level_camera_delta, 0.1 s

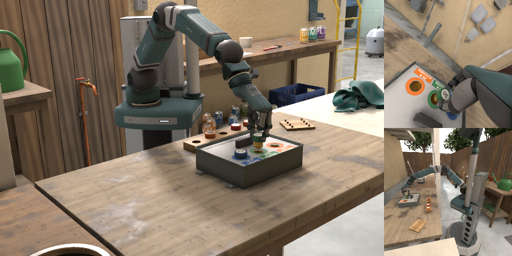R 165 405 1196, -1 100 -1, 53 0 -85, 17, tips 15 24 125, 16 67 126, 7 44 63. Base. Camera 511, -1 30 95, 100 3 0

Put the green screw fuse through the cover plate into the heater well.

R499516499500500500485t501510498i501489497m500500500 B500500500
